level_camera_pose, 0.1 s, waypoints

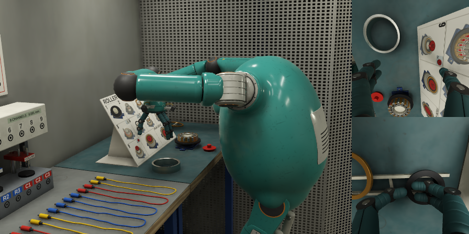R -92 570 2086, 0 100 2, -36 2 -93, 10, tips 0 -15 129, 12 10 130, -12 14 129. L -100 463 1641, 0 100 0, -87 0 48, 123, tips 0 71 146, 12 -69 147, -12 -70 146. Base. Camera 577, -1 24 97, 100 3 0
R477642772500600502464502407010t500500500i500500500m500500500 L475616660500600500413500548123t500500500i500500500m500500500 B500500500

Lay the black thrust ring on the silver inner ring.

R477642772500600501464501407000t500502499i500496498m500497499 L475616660500600500412500548124
